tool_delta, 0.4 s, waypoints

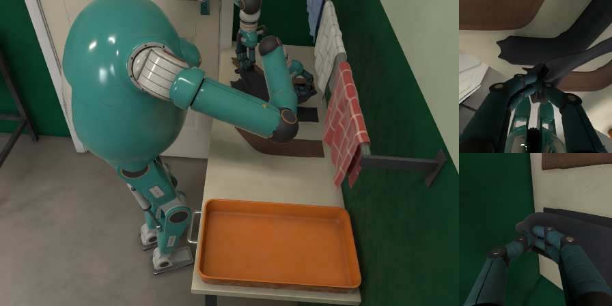R 295 824 1096, 61 77 17, -79 61 7, 0, tips 0 -9 146, 12 3 146, -12 5 147. L 95 821 1228, 1 100 -1, 50 -1 -87, 0, tips 0 7 146, 12 -6 146, -12 -7 147. Base. Camera 1760, 3 72 69, 100 -4 0

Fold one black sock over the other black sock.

R501500499500500500500t500524486i500482490m500481489 L499501500500500500501t500476486i500517492m500519490 B503507501
